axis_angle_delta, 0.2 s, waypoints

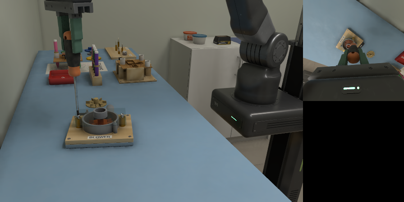R 685 161 1045, -1 0 -100, 55 -84 -1, 31. Base. Camera 682 799 1172, -26 -89 -38, -96 27 3

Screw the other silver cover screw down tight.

position: 0.0 0.0 0.6; rotation: -0.04 -0.01 1.00 11.5; gripper: 2.1
base: 0.0 0.0 0.0
